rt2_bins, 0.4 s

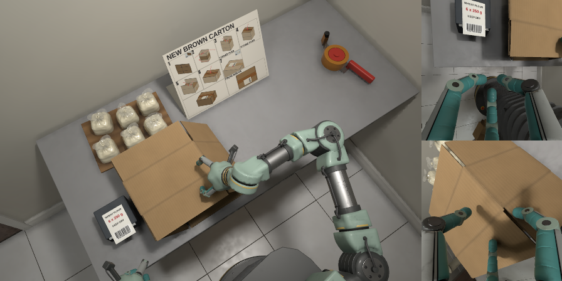R 541 -89 184, 52 13 -84, -85 1 -52, 81, tips 0 -48 147, 42 26 147, -40 26 147. L 431 254 217, 33 -35 -88, 34 -82 45, 22, tips 0 20 147, 16 -9 146, -17 -9 147. Base. Camera 273 124 1252, 31 -26 -92, -65 -76 0

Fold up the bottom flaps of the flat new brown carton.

0 130 143 116 128 128 128 114 128 128 128 128 128 128 128 128 128 128 129 129 128 128 128 215 128 128 128 128 128 128 128 128 128 128 128 128
